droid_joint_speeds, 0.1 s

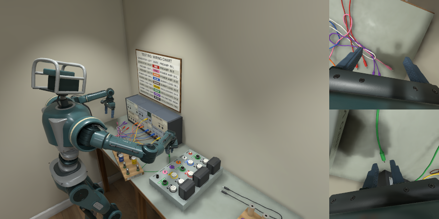R joints 61 47 -76 75 84 -58 -29, 569 -263 855, 24 30 -92, -79 62 0, 28. L joints 58 56 -53 82 76 -108 22, 460 394 958, -21 -1 -98, -2 100 0, 98. Torso joints 446. Base. Camera -244 -1115 1779, 60 66 -44, 73 -68 -2

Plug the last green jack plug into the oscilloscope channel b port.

[-0.14, -0.19, 0.00, -0.31, -0.03, 0.17, -0.10, 0.74, 0.00, 0.00, 0.00, 0.01, 0.00, 0.00, 0.00, 0.11, 0.000, 0.000, 0.000, 0.00]
